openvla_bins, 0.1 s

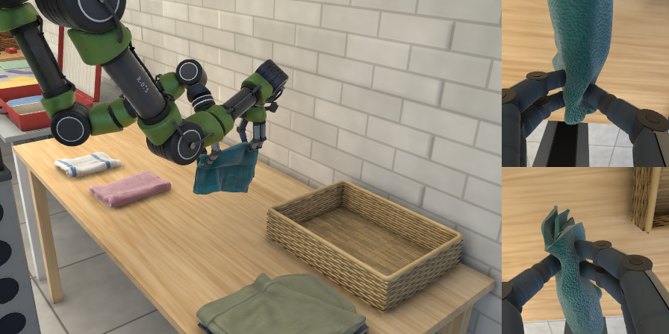R 4 -56 1458, -2 92 40, 62 32 -71, 8, tips 0 -28 144, 12 -3 145, -12 -2 144. L -119 -18 1370, -2 92 40, 62 32 -71, 11, tips 0 6 142, 12 -23 145, -12 -22 145. Base. Camera 777, 2 -91 -41

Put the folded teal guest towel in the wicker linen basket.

128 128 128 128 128 128 0 128 128 128 128 128 128 128 128 128 128 128 128 128 128 128 0 128 128 128 128 128 128 128 128 128 128 128 128
